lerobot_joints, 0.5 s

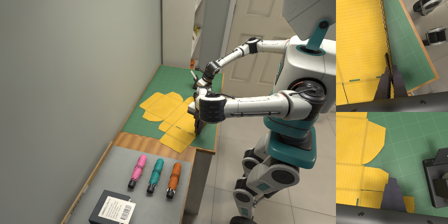R joints 69 33 -92 91 52 -70 78, 552 -160 16, 35 -4 -94, -20 -98 -4, 0. L joints 90 34 -116 104 83 -64 -26, 419 146 27, 0 -1 -100, -99 14 0, 7. Torso joints 383. Base. Camera 215 923 851, 34 -67 -66, -89 -46 1
{"right_j1.pos": 69.5, "right_j2.pos": 33.1, "right_j3.pos": -92.4, "right_j4.pos": 91.0, "right_j5.pos": 52.4, "right_j6.pos": -69.7, "right_j7.pos": 78.2, "right_grip.pos": 0, "left_j1.pos": 89.7, "left_j2.pos": 33.5, "left_j3.pos": -116.4, "left_j4.pos": 103.7, "left_j5.pos": 83.3, "left_j6.pos": -64.0, "left_j7.pos": -26.5, "left_grip.pos": 6, "t1.pos": 382.7, "forward.pos": 0.0, "left.pos": 0.0, "turn_left.pos": 0.0}

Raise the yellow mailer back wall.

{"right_j1.pos": 66.3, "right_j2.pos": 41.5, "right_j3.pos": -87.1, "right_j4.pos": 95.7, "right_j5.pos": 57.2, "right_j6.pos": -58.0, "right_j7.pos": 75.3, "right_grip.pos": 0, "left_j1.pos": 88.7, "left_j2.pos": 32.9, "left_j3.pos": -117.1, "left_j4.pos": 102.8, "left_j5.pos": 82.2, "left_j6.pos": -63.3, "left_j7.pos": -26.7, "left_grip.pos": 0, "t1.pos": 381.9, "forward.pos": 0.1, "left.pos": 0.1, "turn_left.pos": 0.0}
